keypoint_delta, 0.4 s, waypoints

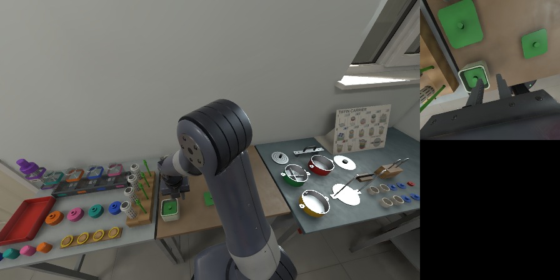R -140 648 333, 0 100 0, 98 0 18, 30. Base. Camera 769, 0 67 74, 100 0 0

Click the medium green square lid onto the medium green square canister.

R633561551502501499501501503 B500500500
